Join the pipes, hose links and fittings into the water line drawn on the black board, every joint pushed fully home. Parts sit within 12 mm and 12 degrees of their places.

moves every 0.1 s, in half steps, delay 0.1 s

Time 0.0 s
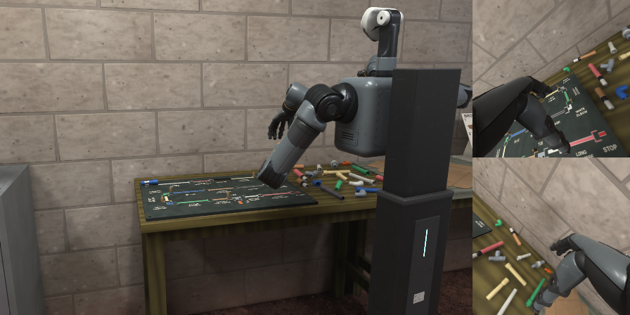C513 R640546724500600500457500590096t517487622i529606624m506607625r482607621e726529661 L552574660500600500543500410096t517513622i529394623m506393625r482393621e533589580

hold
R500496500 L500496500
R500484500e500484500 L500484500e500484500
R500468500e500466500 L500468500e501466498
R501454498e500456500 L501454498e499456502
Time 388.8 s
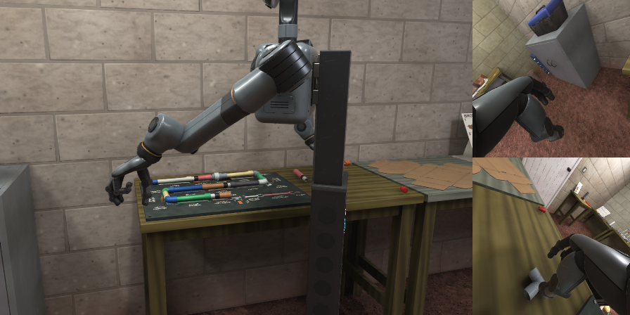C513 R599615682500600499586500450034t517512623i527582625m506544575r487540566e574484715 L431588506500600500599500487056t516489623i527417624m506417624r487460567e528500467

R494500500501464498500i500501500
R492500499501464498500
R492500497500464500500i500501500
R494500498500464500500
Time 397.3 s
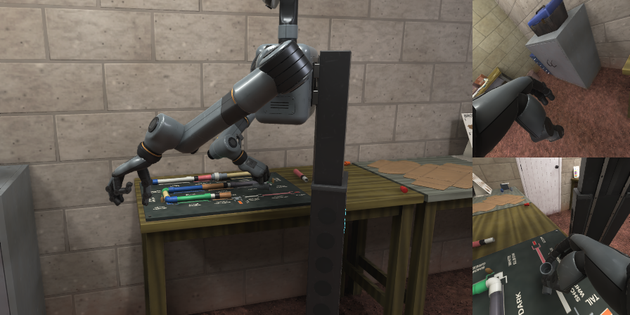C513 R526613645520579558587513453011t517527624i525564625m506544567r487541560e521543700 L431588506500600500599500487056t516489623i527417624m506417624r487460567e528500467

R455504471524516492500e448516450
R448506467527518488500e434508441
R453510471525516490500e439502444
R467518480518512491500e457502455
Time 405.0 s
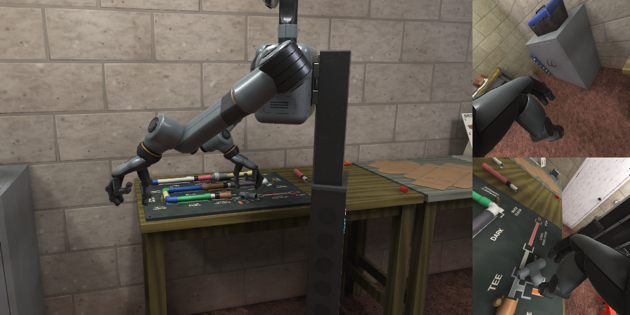C513 R511614628500600500600500506055t517511623i527583625m506583624r487540566e512538698 L431588506500600500599500487056t516489623i527417624m506417624r487460567e528500467

R506498502500464500500
R506500502500464500500
R504500501502466501500
R504498499500466500500
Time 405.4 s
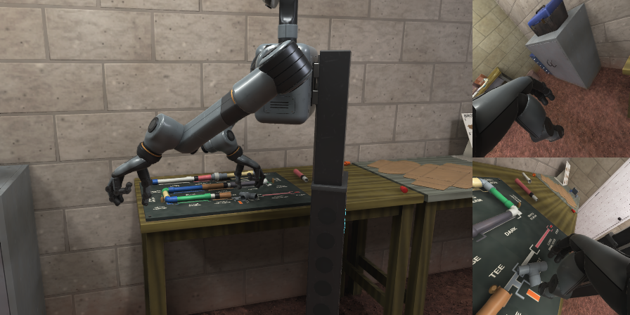C513 R512614628500600500594500534055t517511623i527583625m506583624r487540567e507537694 L431588506500600500599500487056t516489623i527417624m506417624r487460567e528500467

R506498500500464500500
R506500500501464498500
R504500501500464500500
R506498502500464500500
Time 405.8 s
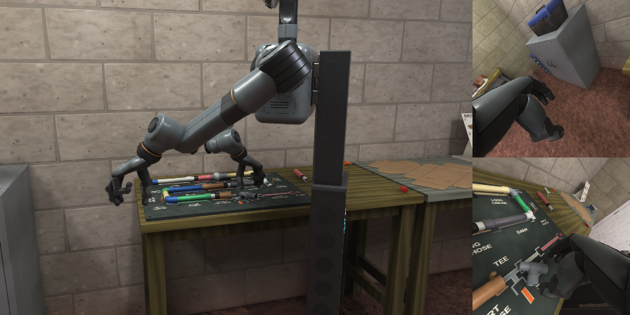C513 R514614628500600500582500558055t517511623i527583625m506583624r487540567e502537690 L431588506500600500599500487056t516489623i527417624m506417624r487460567e528500467

R506498500500466500500
R504500501500466500500
R506500502500466500500
R504500501500472500500e476486479
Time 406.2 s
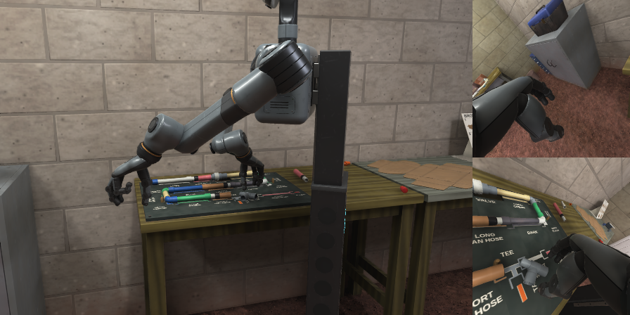C513 R515614628500600500563500578055t517511623i527583625m506583624r487540567e498535686 L431588506500600500599500487056t516489623i527417624m506417624r487460567e528500467

R504500499500478500500e474482478
R502498501500486500500
R502498501500492500500
hold
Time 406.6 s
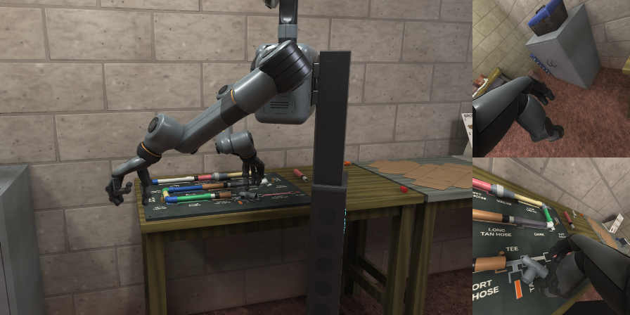C513 R515614628500600500548500587055t517511623i527583625m506583624r487540567e494532682 L431588506500600500599500487056t516489623i527417624m506417624r487460567e528500467

hold
hold
hold
R504516508500502500500t500505500i500495500m500495500
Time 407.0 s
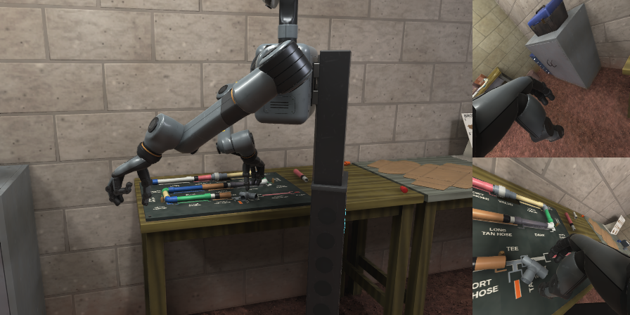C513 R516614629500600500547500588055t517511623i527583625m506583624r487540567e493532681 L431588506500600500599500487056t516489623i527417624m506417624r487460567e528500467

R508530513500506500500
R508538513500506500500t500505500i500495500m500495500
R507540511500504500500t500504500i500495500m500495500
R502534505t500504500i500495500m500496500
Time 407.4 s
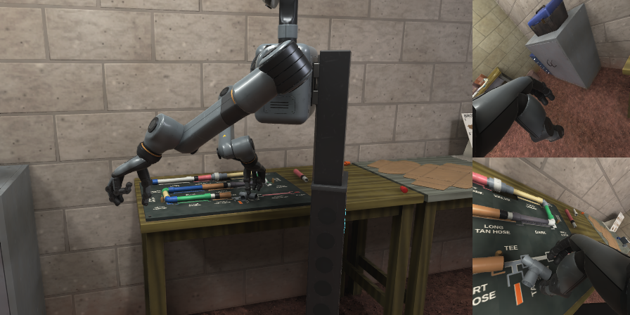C513 R517621631500600500550500586045t517516623i526577625m506577624r487540567e495534683 L431588506500600500599500487056t516489623i527417624m506417624r487460567e528500467

R502526501t500504500i500495500m500496500
R501516498t500504500i500495500m500496500
R500508500t500504500i500495500m500496500
R500504500t500504500i500495500m500496500
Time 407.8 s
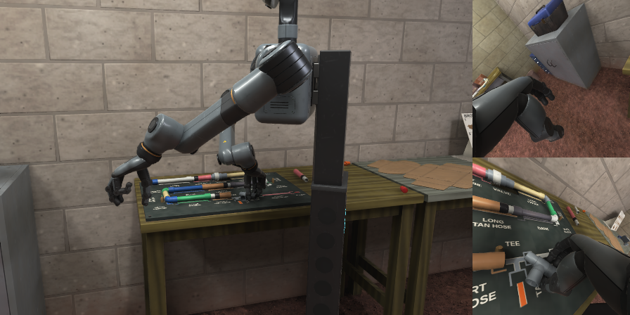C513 R517626631500600500551500586034t517521624i526571625m506572624r487540567e496537681 L431588506500600500599500487056t516489623i527417624m506417624r487460567e528500467

Rt500504500i500495500m500496500
Rt500504500i500495500m500496500
Rt500504500i499495500m500496500
Rt500504500m500496500
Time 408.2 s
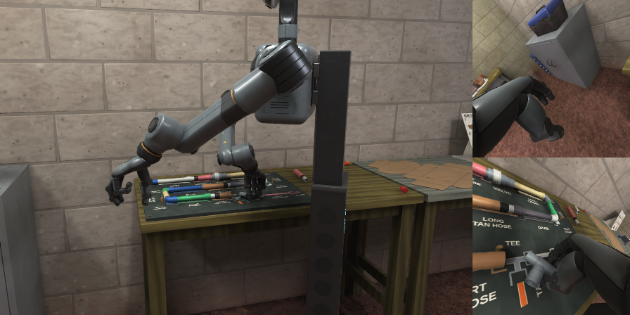C513 R517626631500600500551500586025t517525624i525565625m506567624r487540567e496537681 L431588506500600500599500487056t516489623i527417624m506417624r487460567e528500467

Rt500499500i500500499m500496501
Rt500502499i500498499m500501500
Rt501514497i499492498m500496498r500500499
Rt502526492i499486496m500490495r500500497
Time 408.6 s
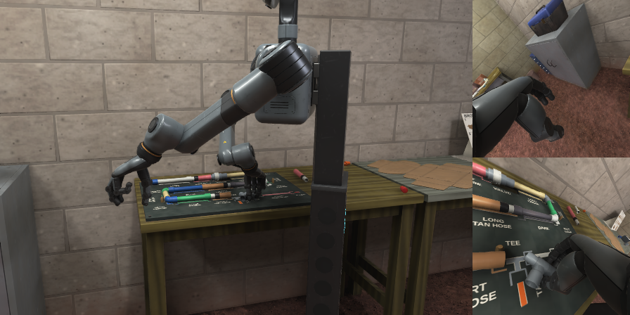C513 R517626631500600500551500586023t517525624i525564624m506565625r487540566e496537681 L431588506500600500599500487056t516489623i527417624m506417624r487460567e528500467

Rt504533488i499482494m500485493
Rr500500497
Rm500486494r500500497
R500494500r500500497
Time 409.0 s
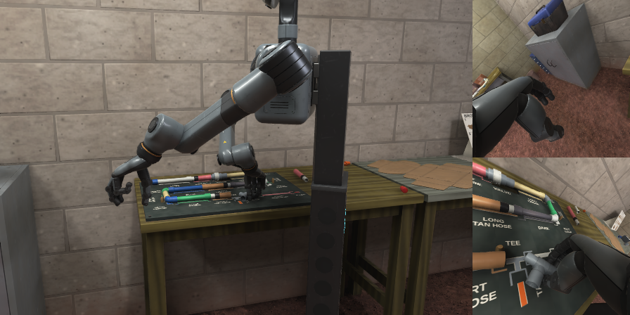C513 R517626631500600500551500586019t516527623i525563625m506564624r487540563e496537681 L431588506500600500599500487056t516489623i527417624m506417624r487460567e528500467

R499474504500496500500r500500497
R497452508500492500500
R493450513500482500500r500501497
R491456518500472500500
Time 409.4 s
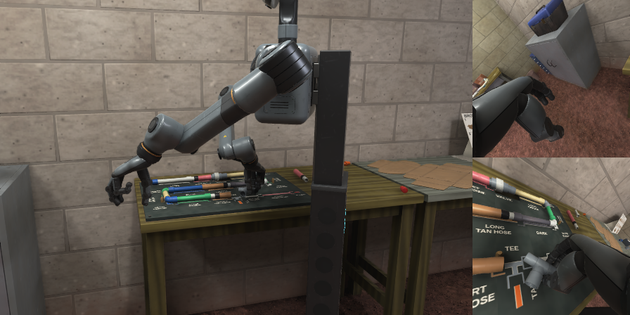C513 R517619632500600500546500589019t516527623i525563625m506563624r487541559e495534683 L431588506500600500599500487056t516489623i527417624m506417624r487460567e528500467

R490470522502466501500
R490484522502466501500r500501499
R490492522501466498500
R490496522500466500500
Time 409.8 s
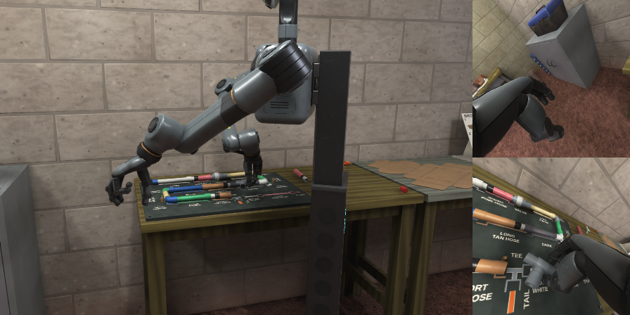C513 R514613637500600500523500597019t516527623i525563625m506563624r487542557e492526683 L431588506500600500599500487056t516489623i527417624m506417624r487460567e528500467

R490500522500464500500
R490502522500466500500
R490506522500468500500
R491514520500470500500
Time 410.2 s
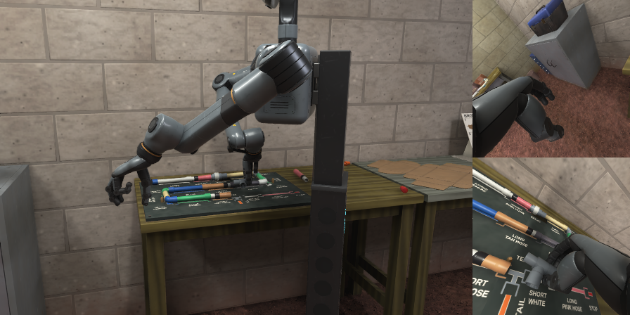C513 R512613642500600500496500600019t516527623i525563625m506563624r487542557e489521683 L431588506500600500599500487056t516489623i527417624m506417624r487460567e528500467

R495524513500478500500
R497528508502488501500
R499522504t506532487r500501499
R499512502500498500500
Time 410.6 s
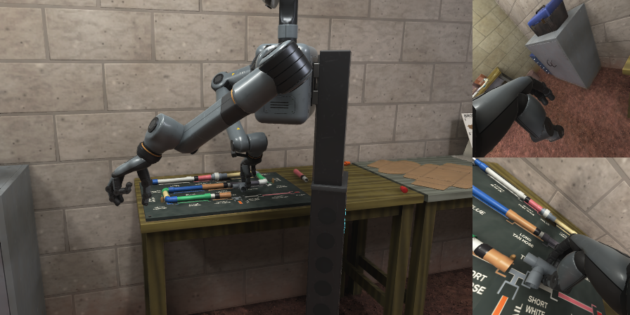C513 R511619645500600500482500598019t516527623i525563625m506563624r486542557e488520681 L431588506500600500599500487056t516489623i527417624m506417624r487460567e528500467

hold
hold
hold
R498514480493500502500
R498526463487502502500
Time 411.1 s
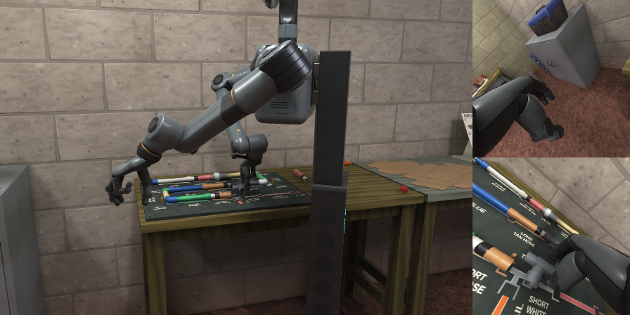C513 R511620645500600500481500598019t517528623i525563625m506563624r486543556e488521681 L431588506500600500599500487056t516489623i527417624m506417624r487460567e528500467

R499524468
R500518483
R500514494
R500508500497500501500
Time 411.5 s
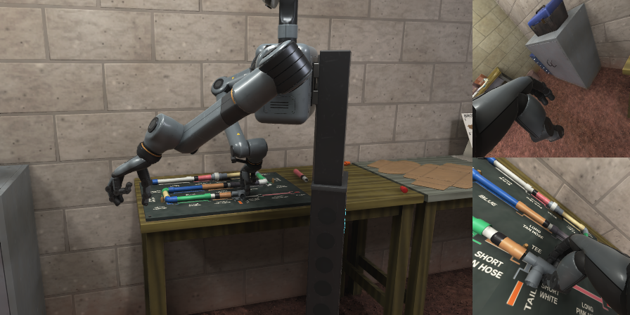C513 R511625638499600495482505598019t517528623i525563625m506563624r486543556e488525678 L431588506500600500599500487056t516489623i527417624m506417624r487460567e528500467

hold
hold
hold
R500502500
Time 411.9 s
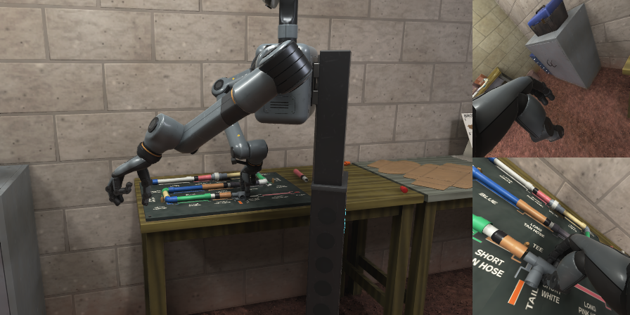C513 R511626638499600493482506598019t517528623i525563625m506563624r486543556e489526678 L431588506500600500599500487056t516489623i527417624m506417624r487460567e528500467

R500504500
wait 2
R500504500
R500506500
hold
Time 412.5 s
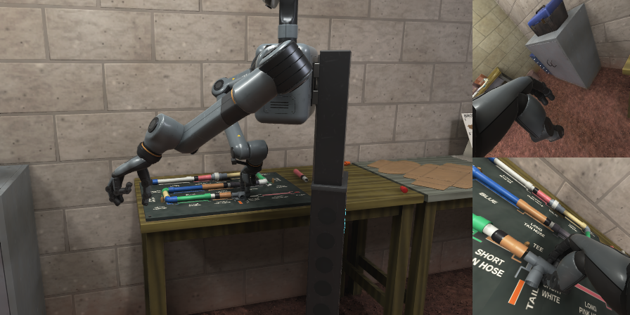C513 R511626638499600493482506598019t517528623i525563625m506563624r486543556e489526678 L431588506500600500599500487056t516489623i527417624m506417624r487460567e528500467

hold
R497502501503498499500
R495498502504494499500t504531488
R491498501
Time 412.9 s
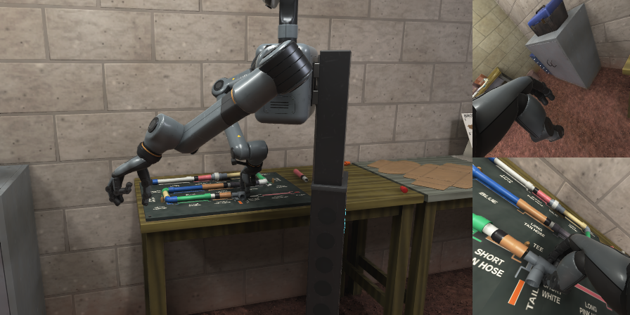C513 R510626638499600494482505598019t517528623i525563625m506563624r486543556e488526678 L431588506500600500599500487056t516489623i527417624m506417624r487460567e528500467

R490500499
R486500497
R484500497
R490500499
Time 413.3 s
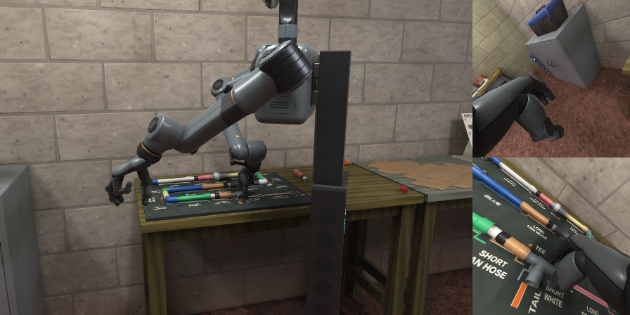C513 R508626638499600496479504598019t517528623i525563625m506564624r486543556e488526677 L431588506500600500599500487056t516489623i527417624m506417624r487460567e528500467

hold
hold
hold
hold
R491502501504492501500
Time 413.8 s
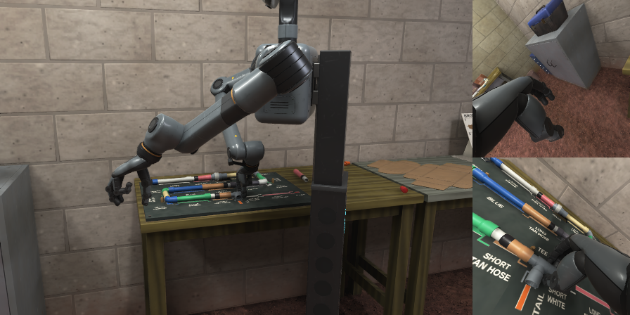C513 R507626638499600495479504598019t517528623i525563625m506564624r486543556e488525677 L431588506500600500599500487056t516489623i527417624m506417624r487460567e528500467

R480504502508486503500
R479504499
R480502495502498501500
R475502493500504500500
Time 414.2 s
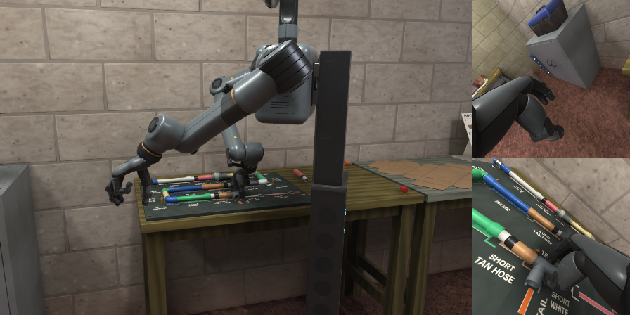C513 R504626638498600499473500596019t517528623i525563625m506564624r486543556e486525675 L431588506500600500599500487056t516489623i527417624m506417624r487460567e528500467

R471504492500510500500
R469502491499512502500
R465502490499510502500
hold
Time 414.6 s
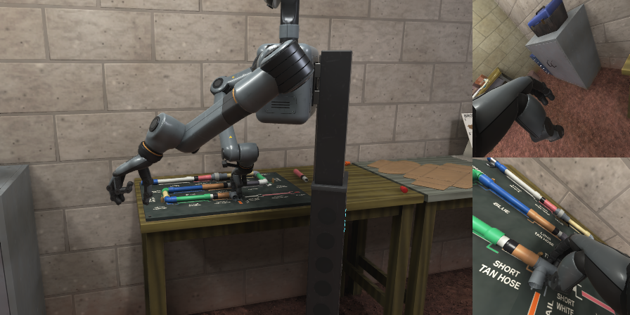C513 R501626637499600500480500598019t513528623i525563625m506565624r486543556e486525675 L432588507500600500599500487056t516489623i527417624m506417624r487460567e528500467

R473502493 L495504496
Rt508530489
hold
R479502495499498504500
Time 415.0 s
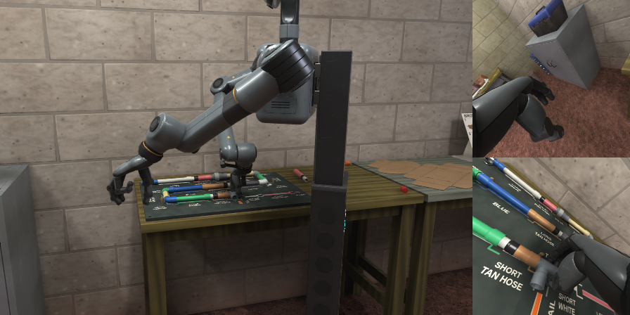C513 R501627637500600500482500598019t511529622i525563625m506565624r486543556e487525675 L432588507500600500599500487056t516489623i527417624m506417624r487460567e528500467

R497500501495490502500
R516496508493484502500
R516498508496488501500 L494502500
R511498504498494499500
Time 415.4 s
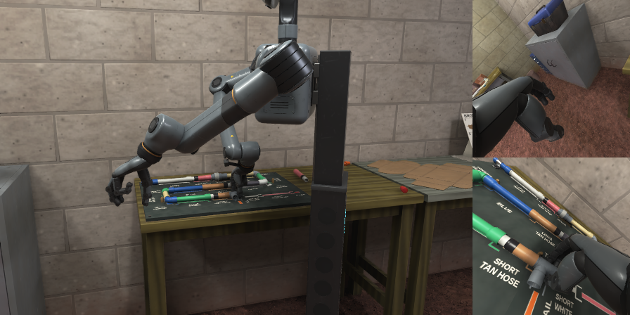C513 R502626638499600496474503597019t514528623i525563625m506564624r486543556e486524676 L431588506500600500599500487056t516489623i527417624m506417624r487460567e529500467

R509498503t504531488m500487494 L503498503
R509500503 L503498503
hold
L499500502
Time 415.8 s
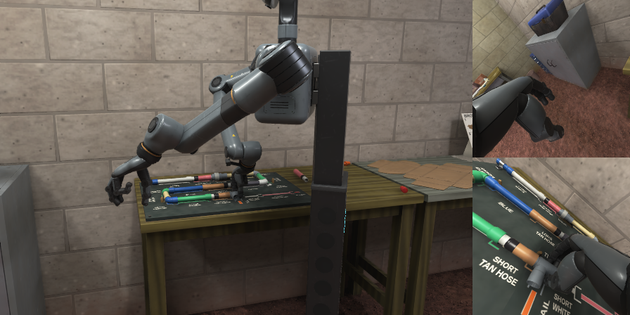C513 R502626638498600496473503596019t514528623i525563625m506564624r486543556e486523676 L431588506500600500599500487056t516489623i527417624m506417624r487460567e528500467

hold
Rt502524492i499487496m500490496 L502498501
R500500500t501508498i500495499m500496499 L504498499
R494500498t500499500i500501500m500501500
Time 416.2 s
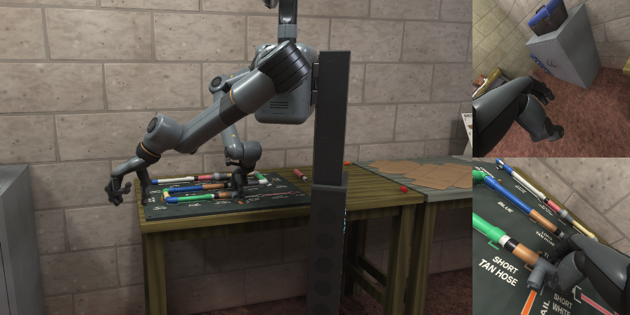C513 R502626638499600496473503596019t514528623i525563625m506564624r486543556e486523676 L431588507500600500599500487056t516489623i527417624m506417624r487460567e528500467

R492500497i500501500m500501500 L503498499
Rt501499500i500502500m500502500
Rt501499500i500502500m500502500
R497496501t501495500i501507500m500505500r500499502
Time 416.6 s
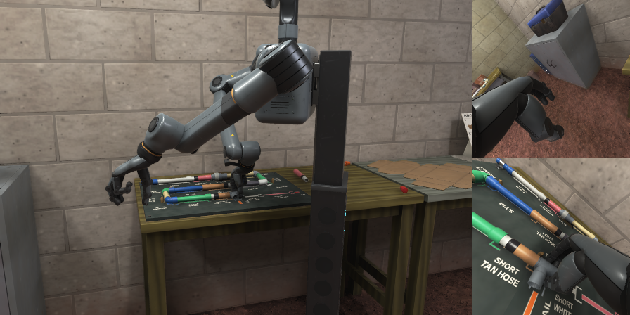C513 R502626638499600496473504596024t513525623i525566625m506566624r486543556e486523676 L431588506500600500599500487056t516489623i527417624m506417624r487460567e528500467

R500474506500504500500t503489500i501511499m500511500r500498505
R502452520500508500500t504483500i501514499m500515500r500497506
R504448548500516500500t504485500i501511500r500498506
R508458575500526500500t501494500r500499505
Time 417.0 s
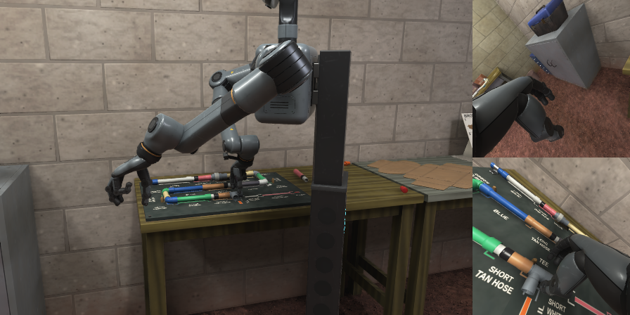C513 R501619641499600496477504597051t516512623i526579624m506580624r487540562e486518679 L431588506500600500599500487056t516489623i527417624m506417624r487460567e528500467

R508476592501532498500t500501500r500500504e543452581
R510490599503534499500
R511498601503536499500
R509500601503536499500
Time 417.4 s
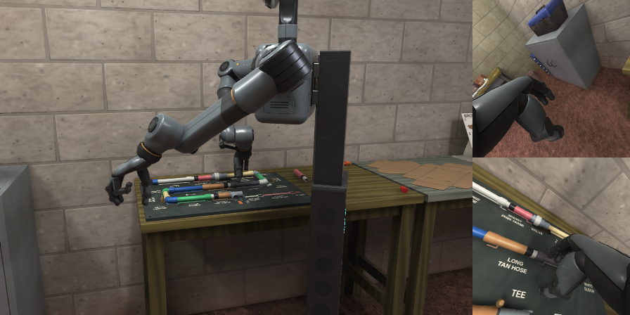C513 R503615661498600497502503600056t517510623i527583625m506583624r487540566e494507695 L431588506500600500599500487056t516489623i527417624m506417624r487460567e528500467

R506500602503536499500
R509500601501536498500
R509500601500536500500e587476554
R509500601502534501500e586482545
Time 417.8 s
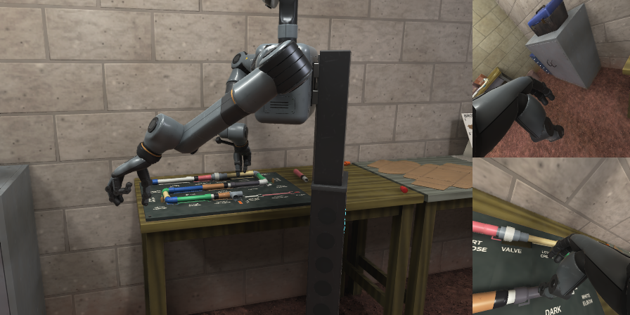C513 R504615684498600498529502596056t517511623i527583625m506583624r487540566e509499709 L431588506500600500599500487056t516489623i527417624m506417624r487460567e528500467

R509500594503532499500
R506498579501528498500
R503498546501516498500
R501500515
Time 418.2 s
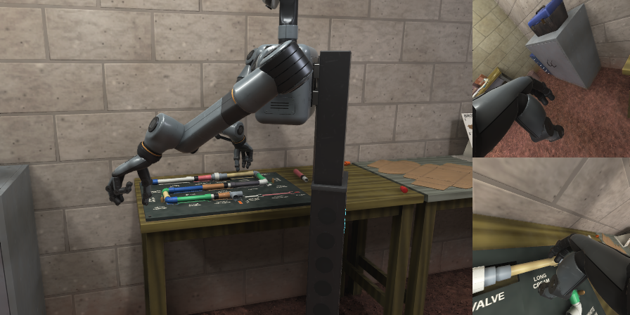C513 R506614703498600499550502587056t517511623i527583625m506583624r487540566e524495716 L431588507500600500599500487056t516489623i527417624m506417624r487460567e528500467

hold
hold
hold
hold
B500500497
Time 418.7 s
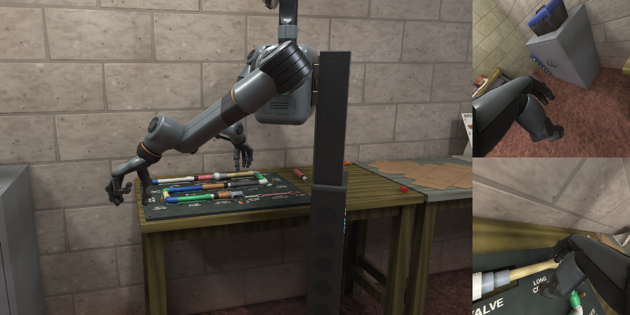C513 R506614703499600499550501586056t517511623i527583625m506583624r487540566e525494717 L431588506500600500599500487056t516489623i527417624m506417624r487460567e528500467

B500500487
B500500473
L499500502 B500500459
B500500448
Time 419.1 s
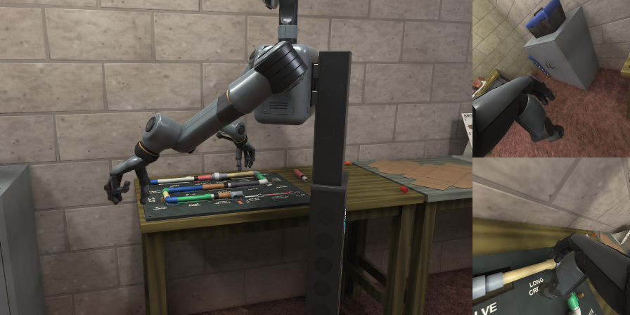C513 R510614705499600499553501585056t517511623i527583625m506583624r487540566e530494718 L428588511500600500599500483056t516489623i527417624m506417624r487460567e524500468

R503502503 L500498506 B500500439
B500500432
B500500427
R501498498 B500500426
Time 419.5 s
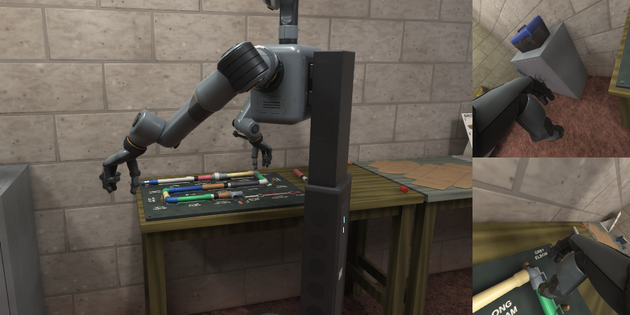C513 R532615711499600499568501574056t517511623i527583625m506583624r487540566e553494720 L416588535500600500594500466056t516489623i527417624m506417624r487460567e503500476

L500500500 B500500427
B500500430
R500500500 B500500434
B500500443
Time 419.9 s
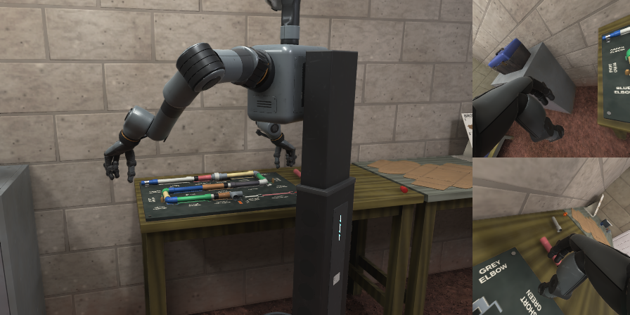C513 R560614713499600500582501557056t517511623i527583625m506583624r487540566e583494717 L408588568500600500584500446056t516489623i527417624m506417624r487460567e478500491

L501500498 B500500454
B500500466
R498500499 L499500496 B500500479
hold
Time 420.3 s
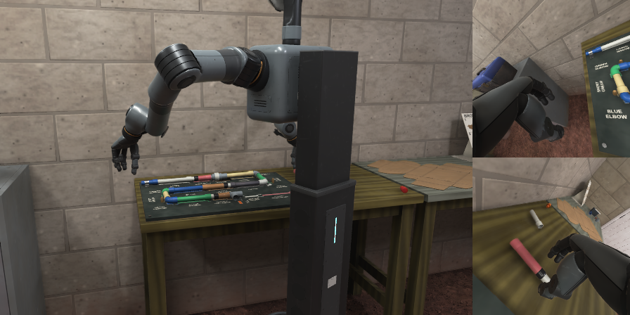C513 R578615711498600500590501544056t517511623i527583625m506583624r487540566e602494712 L406588590500600499575500434056t516489623i527417624m506417624r487460567e465500503

R496498499
hold
hold
L500500500
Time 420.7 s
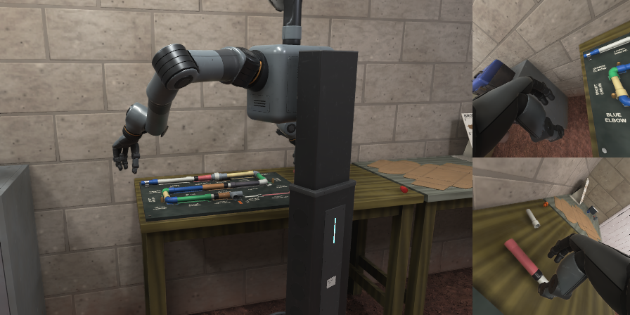C513 R579614711499600500591501542056t517511623i527583625m506583624r487540566e603494711 L406588592500600500574500433056t516489623i527417624m506417624r487460567e464500504

hold
hold
R522500527500512500500e531504490
R546500556500526500500e548502483
